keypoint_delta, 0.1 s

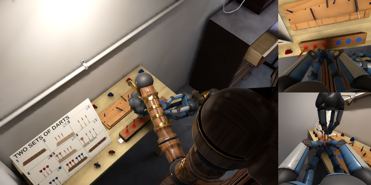R 188 1321 740, -94 2 -34, -23 71 67, 15, tips 0 -17 179, 17 0 179, 0 17 179, -17 0 179. L 54 1303 715, 0 100 0, 17 0 98, 0, tips 0 8 180, 8 -1 180, -1 -10 180, -10 0 179. Base. Camera 1431, 3 84 54, 100 -3 0

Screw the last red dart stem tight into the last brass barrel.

R500500500501497497499503503i500500500m500500500r500500500 L500504499496499501505499500t497488494i485500491m500518490r517500489 B500500500
